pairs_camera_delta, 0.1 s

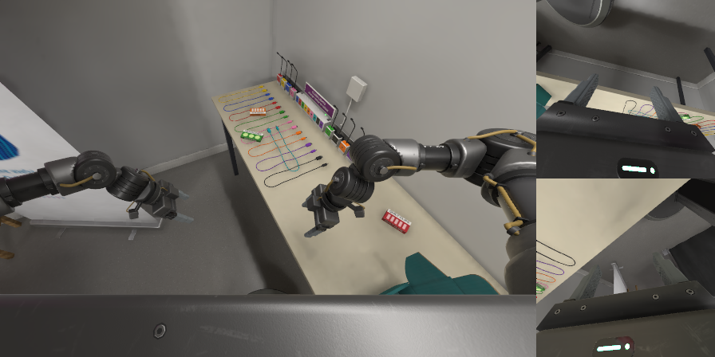R 123 126 633, -34 53 77, -3 82 -57, 90. L -283 103 705, 43 43 79, -38 -71 59, 91. Base. Head 0 55. Camera 786, 0 -57 -82

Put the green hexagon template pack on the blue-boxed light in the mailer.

R: position x=+1 y=-1 z=+1 rotation rx=-0.1 ry=-0.1 rz=+0.1 | L: position x=+2 y=-1 z=+1 rotation rx=-0.1 ry=-0.1 rz=+0.1 | base forward=+40 left=-2 turn_left=-7.0
